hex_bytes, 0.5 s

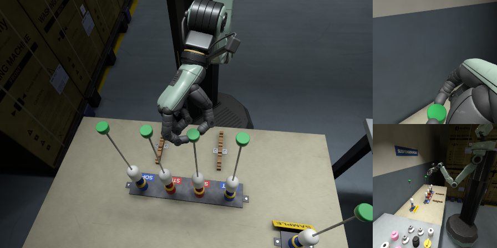R -19 465 271, 27 81 -52, -88 -1 -47, 12, tips 23 35 128, 24 77 130, 8 54 76, -13 51 67. Base. Camera 888, -7 83 56, 100 8 0

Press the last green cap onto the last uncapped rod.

81B7FE7DF83A7FC7B1E108037798287DB8B4847800800800800800800800800800
